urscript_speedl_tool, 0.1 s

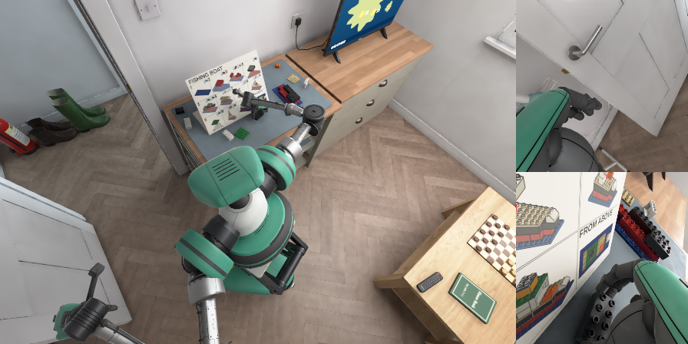R 45 1021 919, 1 100 1, 66 -1 75, 61, tips 15 8 125, 24 84 125, 7 83 126, -10 40 65, -22 39 59. L -443 789 -45, 0 100 -1, 100 0 8, 96, tips 15 12 123, 21 -106 124, 4 -106 125, -13 -107 122, -28 -104 102. Base. Camera 1054, 4 88 46, 100 -4 0

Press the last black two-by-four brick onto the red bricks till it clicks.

speedl(in_tool([0.000, 0.000, -0.018, 0.00, 0.00, 0.00]), a=5) # right
rq_move(137) # right
set_thumb([-0.004, 0.017, -0.001]) # right
set_index([-0.005, -0.019, 0.001]) # right
set_middle([0.000, -0.015, -0.004]) # right
set_ring([0.000, 0.000, 0.000]) # right
set_little([0.000, 0.000, 0.000]) # right
speedl(in_tool([0.000, 0.000, 0.000, 0.00, 0.00, 0.00]), a=5) # left
rq_move(0) # left
set_thumb([0.000, 0.000, 0.000]) # left
set_index([0.000, 0.000, 0.000]) # left
set_middle([0.000, 0.000, 0.000]) # left
set_ring([0.000, 0.000, 0.000]) # left
set_little([0.000, 0.000, 0.000]) # left
set_base([0.000, 0.000, 0.00])
